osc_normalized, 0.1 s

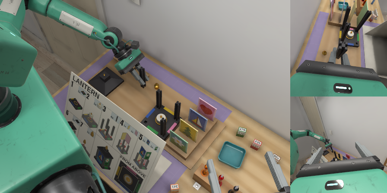R 393 -329 473, 47 88 -7, 88 -47 1, 110. L 486 182 116, 18 -71 -68, -97 -25 0, 15. Camera 145 -396 1035, 28 47 -84, 82 -57 -5

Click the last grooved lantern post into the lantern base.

[0.000, 0.000, 0.000, 0.000, 0.000, 0.000, -1.00, -0.072, -0.129, -0.005, 0.000, 0.000, 0.000, 0.99]
